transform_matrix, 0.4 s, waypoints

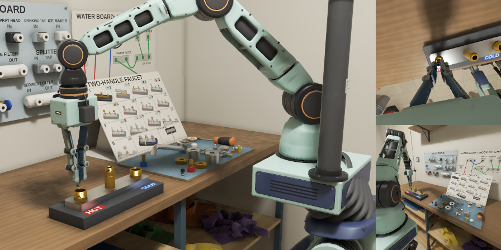R 420 440 113, -1 0 -100, 1 -100 0, 11. Base. Camera -403 1182 467, 55 -81 -21, -82 -57 1
matrix: 1.000 0.009 -0.006 0.420 0.009 -1.000 -0.001 0.440 -0.006 0.001 -1.000 0.113; gripper: 0.011
base: 0.000 0.000 0.000

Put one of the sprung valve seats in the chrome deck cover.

matrix: 1.000 0.010 -0.006 0.418 0.010 -1.000 -0.001 0.438 -0.006 0.001 -1.000 0.114; gripper: 0.000
